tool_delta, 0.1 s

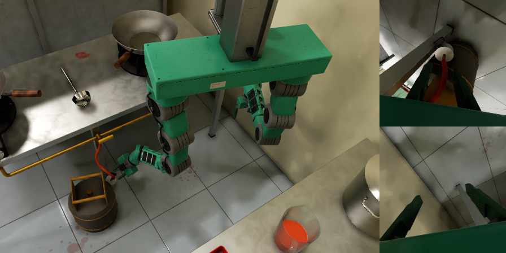R 425 1500 1290, 0 100 0, -96 0 -28, 104. L -289 1653 945, -59 80 -6, 57 36 -74, 44. Base. Camera 1886, 5 78 62, 100 -7 0

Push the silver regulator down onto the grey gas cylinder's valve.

R499500500 L499500529500500500490 B500500500
